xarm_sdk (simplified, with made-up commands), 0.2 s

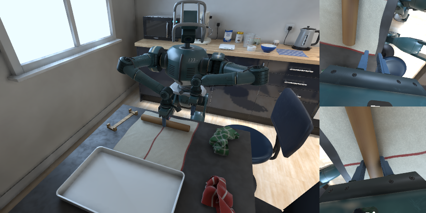R 384 -7 24, 0 0 -100, 100 0 0, 41. L 296 138 88, 1 0 -100, -100 0 -1, 25. Base. Camera 1214 293 705, -78 -32 -54, -38 92 0
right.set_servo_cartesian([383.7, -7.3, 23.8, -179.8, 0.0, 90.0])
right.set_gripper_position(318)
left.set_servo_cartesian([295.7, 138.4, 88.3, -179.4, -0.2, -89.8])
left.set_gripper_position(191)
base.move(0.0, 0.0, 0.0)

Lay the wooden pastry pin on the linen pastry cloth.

right.set_servo_cartesian([386.0, -9.4, 14.5, -180.0, 0.2, 89.8])
right.set_gripper_position(241)
left.set_servo_cartesian([297.5, 138.4, 88.3, -179.5, -0.2, -89.8])
base.move(-0.1, -0.1, 0.0)
